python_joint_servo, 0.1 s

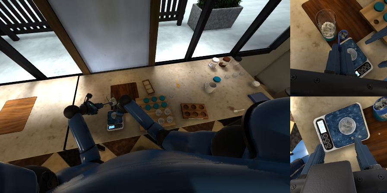R joints -36 15 86 17 -84 -43, 460 139 159, 7 41 -91, 98 -17 0, 66. L joints 20 0 113 34 -88 121, 517 243 228, 51 -40 -76, -69 -72 -8, 6. Torso joints 770. Base. Head -10 57. Camera 99 -12 922, 53 -10 -84, -18 -98 0
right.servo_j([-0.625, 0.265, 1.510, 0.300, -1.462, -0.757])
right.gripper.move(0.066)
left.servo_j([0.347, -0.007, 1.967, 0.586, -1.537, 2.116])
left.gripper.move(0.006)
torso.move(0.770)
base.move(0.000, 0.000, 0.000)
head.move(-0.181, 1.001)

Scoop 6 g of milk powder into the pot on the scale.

right.servo_j([-0.624, 0.266, 1.508, 0.300, -1.462, -0.758])
left.servo_j([0.240, 0.167, 1.899, 0.422, -1.672, 2.235])
left.gripper.move(0.000)
head.move(-0.181, 1.000)
